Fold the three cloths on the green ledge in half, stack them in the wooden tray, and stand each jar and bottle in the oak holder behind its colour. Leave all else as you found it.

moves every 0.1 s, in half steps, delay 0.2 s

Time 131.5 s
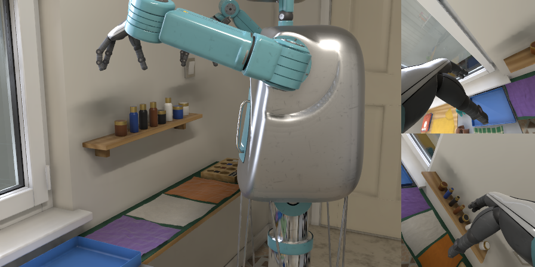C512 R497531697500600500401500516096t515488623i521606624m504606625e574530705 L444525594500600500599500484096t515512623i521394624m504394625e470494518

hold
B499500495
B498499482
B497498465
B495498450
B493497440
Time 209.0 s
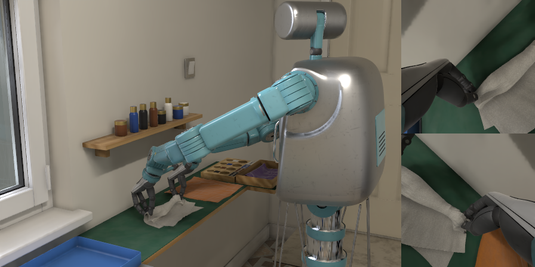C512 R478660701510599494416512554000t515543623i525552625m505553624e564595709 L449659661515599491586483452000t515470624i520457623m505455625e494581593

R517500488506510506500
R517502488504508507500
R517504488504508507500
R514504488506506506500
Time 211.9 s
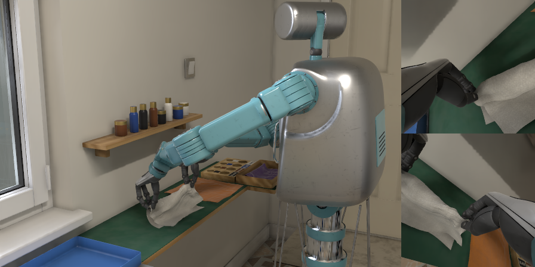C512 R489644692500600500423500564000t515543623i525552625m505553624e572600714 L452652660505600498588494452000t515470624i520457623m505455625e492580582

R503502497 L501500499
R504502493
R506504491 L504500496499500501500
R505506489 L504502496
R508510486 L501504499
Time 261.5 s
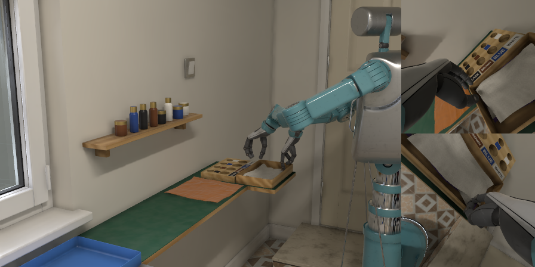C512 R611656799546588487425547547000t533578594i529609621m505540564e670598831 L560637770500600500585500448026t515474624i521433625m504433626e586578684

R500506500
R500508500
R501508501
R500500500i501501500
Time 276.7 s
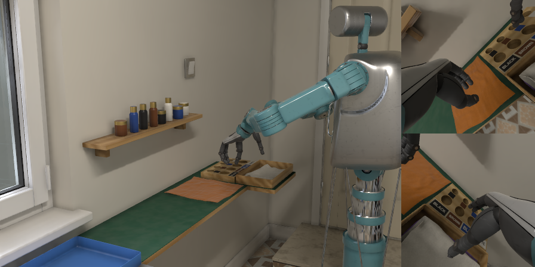C512 R549637786501600500412501547096t516488623i521606624m504606625e631592811 L525637744500600500585500448026t515474624i521433625m504433626e549578656

B522550501
B519543501
B516535501
B512527501
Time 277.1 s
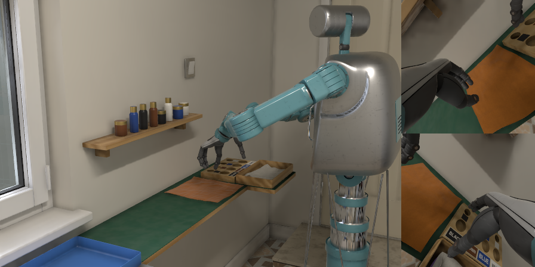C512 R528637770501600500412501547096t516488623i521606624m504606625e611592796 L504637728500600500586500448026t515474624i521433625m504433626e529578641

B508517500
B503507500
hold
hold
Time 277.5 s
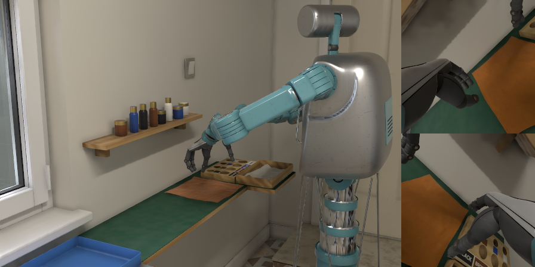C512 R519637763501600500412501547096t516488623i521606624m504606625e604592790 L495637720500600500586500448026t515474624i521433625m504433626e522578635

hold
hold
hold
hold
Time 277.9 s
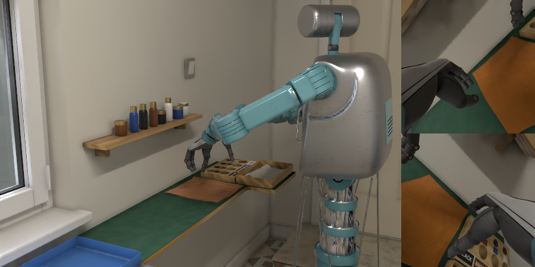C512 R519637764501600500412501547096t516488623i521606624m504606625e604592790 L496637721500600500586500449026t515474624i521433625m504433626e522578635

hold
hold
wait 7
R497506503t500509501i500491501m500495500 L497506503t500505501i500495500m500495500
R496512504t500515501i500485501m500489500 L494512506t500510501i500490500m500490500
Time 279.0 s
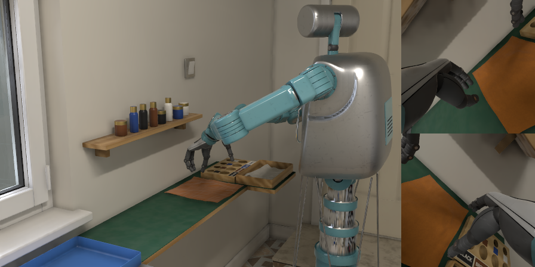C512 R519637764501600500412501547096t516488623i521606624m504606625e604592790 L495637721500600500586500449026t515474624i521433625m504433626e522578635

R493518507500502500500t499515501i500485501m500487500 L492518509500498500500t500515500i500485500m500485500
R492524511t499506500i500494500m500488500 L490524510t500518500i500482500m500484500
R490532513500502500500t500504500i500497500m500494500 L490532513m500487500
R490538513t500503500m500500501 L489538514500498500500
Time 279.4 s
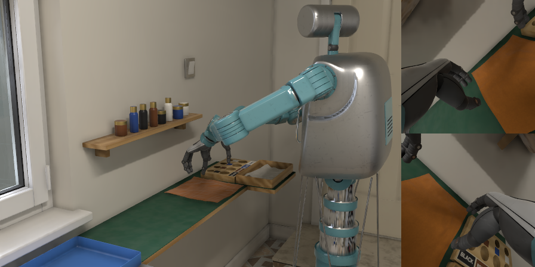C512 R518641765501600500412501548075t515502624i521590625m504593625e604593789 L494641722500600500586500449053t515487625i521418626m504419626e523579638

R490542513501502501500t500502500m500498500 L487540513
R492542511 L489542511
R493544507499502501500 L490544510
R494544506 L493544507
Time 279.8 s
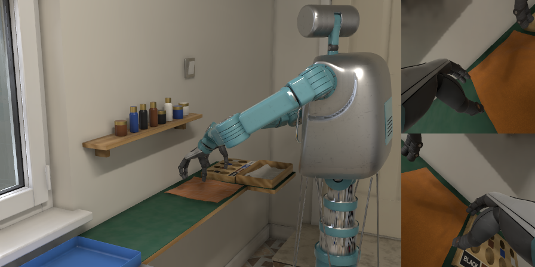C512 R516649768500600500413500549071t515504624i521589625m504590625e604594787 L491649725500600500587500450069t515496625i521411625m504411626e525583642

R496544504 L497544506
R499542501 L497544503
R500538503 L499540501e507510513
R500532503 L499532501
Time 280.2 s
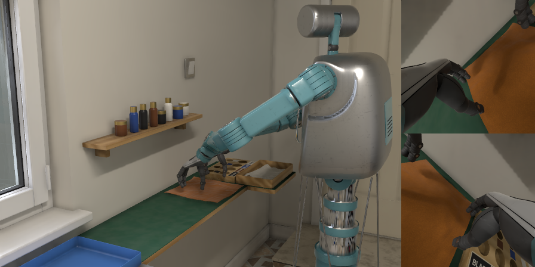C512 R515659769500600500413500549070t515504624i521589625m504589625e604597783 L490659726500600500587500450069t515496625i521411625m504411626e527587646

R500524500 L499522501
R500516500 L500516500501498499500
R500508500 L500508500
L500504500500500500500
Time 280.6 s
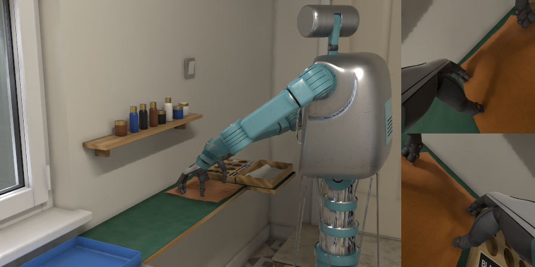C512 R515664769500600500413500550070t515504624i521589625m504589625e604598781 L490664726500600500587500451069t515496625i521411625m504411626e528589648

hold
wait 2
R500502500
L500502500
R500504500 L500504500
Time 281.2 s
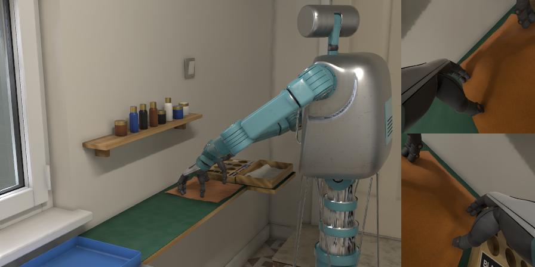C512 R515664769500600500413500550070t515504624i521589625m504589625e603598781 L490665726500600500587500451069t515496625i521411625m504411626e529589648

L500506500
R500502500 L500506500
R500504500
Lm501499500
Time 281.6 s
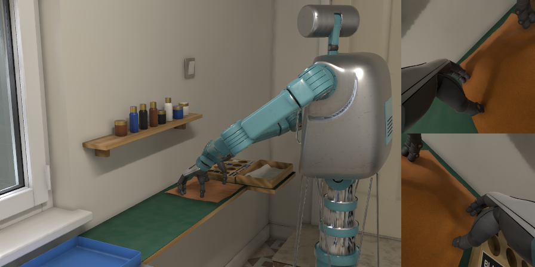C512 R515665769500600500413500550070t515504624i521589625m504589625e603598781 L490665727500600500587500451069t515496625i521411625m504412625e529589649

hold
Lm501498500
Rm500500501
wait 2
Rt500506500i500493500m500494500 Lt500496500i500505500m500505501
Rt500512500i500488500m500489500 Lt500490500i500511500m500511501
Rt500504500i500498500m500499500 Lt500489500i500511500m500511500
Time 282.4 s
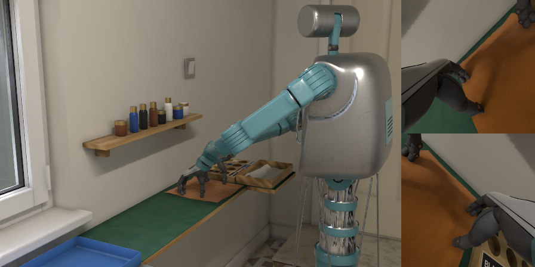C512 R515665769499600500413500550070t515504624i521589625m504589625e603598781 L490665726500600500587500451069t515496625i521411625m504411625e529589649

Rt500507500i500497500m500496500 L503504500t499500500i500500499m500501500
R503506500t500508500i500496500m500495500 L504504499t500496499i500502499m500504499
Rm500495500 Lt500493499i500504499m500504499
R501504499 L501504499i500506500
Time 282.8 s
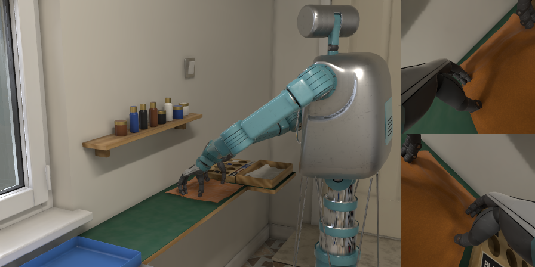C512 R515665769499600500413500549057t515512624i521583625m504586625e603598781 L490665727500600500587500451055t515488625i521419625m504417625e529589649

Rt501507499i500497499m500494499 Lt500494500i500505501m500505500
Rt501506499i500497499m500493499 Lt500495500i500504500m500506500
R501504501t501506499i500496500m500494500 Lt500495500i500504500
Rt501506499m500495500 Lt500495500i500504500m500506500
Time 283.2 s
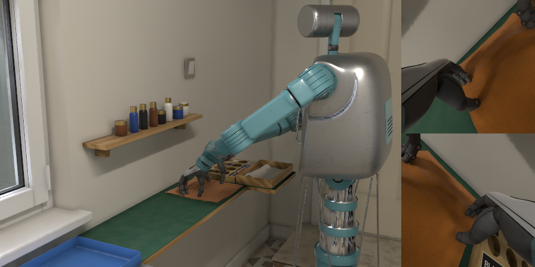C512 R515665769500600500413500549046t515518624i521576625m504582625e603598780 L490665727500600500587500450045t515482624i521424625m504419625e529589649

Rm500496500 L500504500t500497500
Rt500502500 Lt500498500m500504500
Rt500500501i500499500m500497500 Lm500504500
Rt499498501 Lt500499500
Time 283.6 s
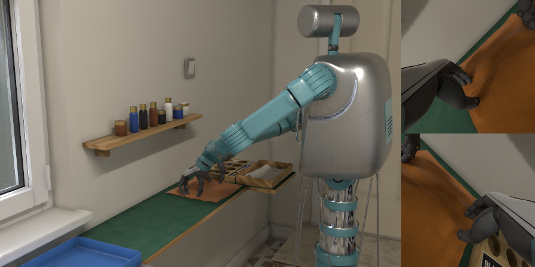C512 R515665769500600500413500549037t516523623i521573625m504577625e603598781 L490665727500600500587500450038t515480624i521428625m504424625e529589649

hold
Rm500497500
R503500500 L501502499
R504492499501500499500 L503494497t500499500
R504488499 L503490497
R500490500t500496500i500503500m500501500 Lm500502500
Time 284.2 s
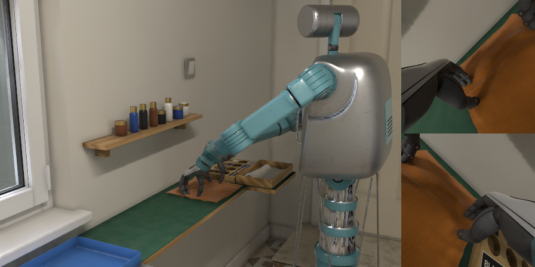C512 R515665769500600500413500550036t515522624i521572625m504574625e604598781 L490665726500600500587500450036t515479624i521429625m504426625e529589648

Rt500494500i500505500m500503500 Lt500505500i500494500m500496500
Rt500495500
hold
Rm500501500
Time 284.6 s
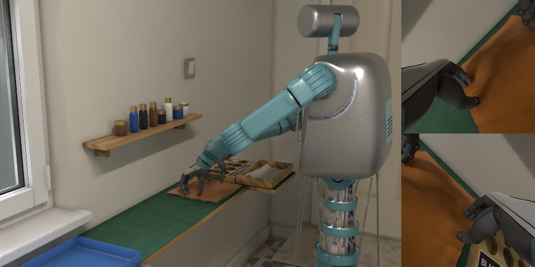C512 R515663769500600500413500549044t515517624i521576625m504576625e604598781 L490664726500600500587500450042t515482624i521425625m504424625e528589648

Rt500496500i500503500m500504500 Lt500503500i500497500m500497500
Rt500491500i500509500m500509500 Lt500508500i500492500m500492500
Rt500486500i500514500m500514500 Lt500513500i500487500m500487500
Lt500512500i500488500m500488500
Rm500507500
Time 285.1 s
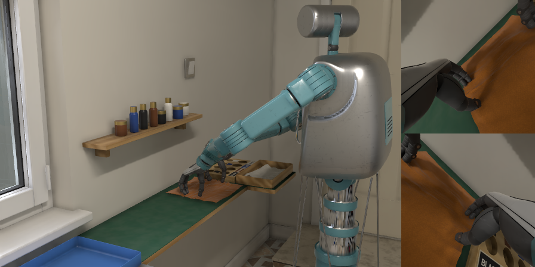C512 R515663769500600500413500549056t515512624i521582625m504582625e604598781 L490664726500600500587500451054t515488625i521418625m504418625e528589648

Lt500504500
hold
hold
hold
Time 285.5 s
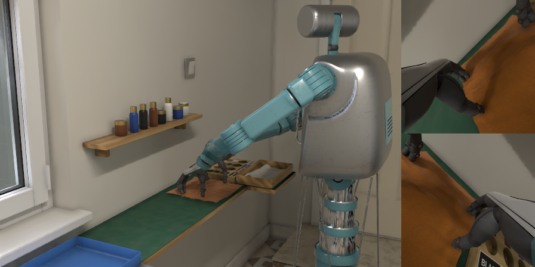C512 R515663769500600500413500549074t515502624i521591625m504592625e604598781 L490664726500600500587500451074t515498625i521408625m504408625e528589648

hold
R500504500 L500502500
R500506500 L500504500
R500508500 L500506500
R500508500 L500506500
hold
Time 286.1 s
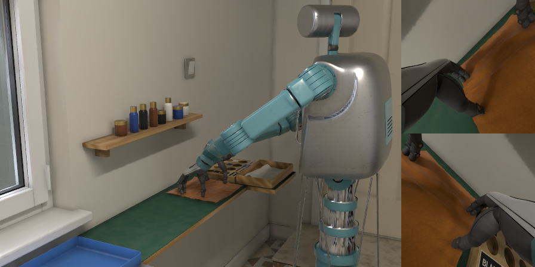C512 R515664769500600500413500549074t515502624i521591625m504592625e604598781 L490664726500600500587500451075t515498625i521408625m504408625e529589648

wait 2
L500502500
R500504500 L500504500
R500506500 L500506500
R500508500 L500508500
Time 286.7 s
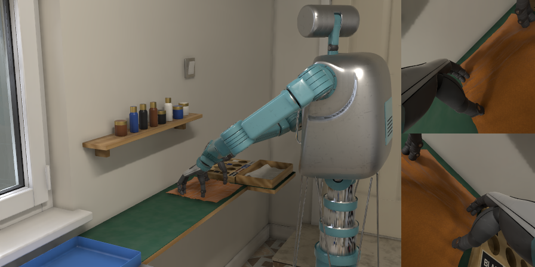C512 R515665769500600500413500549074t515502624i521591625m504591625e604598781 L490665726500600500587500451074t515498625i521408625m504409625e529589648

R500508500500500500500 L500506500500500500500
L501506501
Rm500502501 Lm501499501
hold
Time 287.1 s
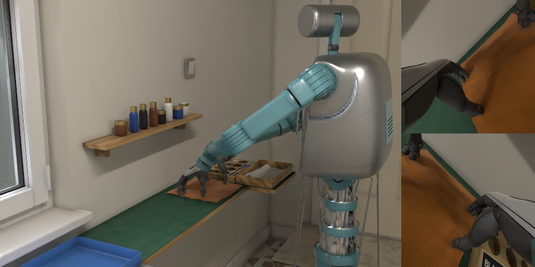C512 R515665769499600501413499550075t514501624i521591625m504591625e604598780 L490665726499600500587501451075t515499624i521408625m504409625e529590648

Lt501499500m501498501
Rt501501501
hold
Rt501506500i500494500m500495500 L500508500t501495500i500505500m500505500
Rt501504500
Ri500494500 Lt500495500i500505500
R501506499t501505500i500494500 L503506500t500494500i500505500m500505500
Ri500494500m500495500 Li500505500
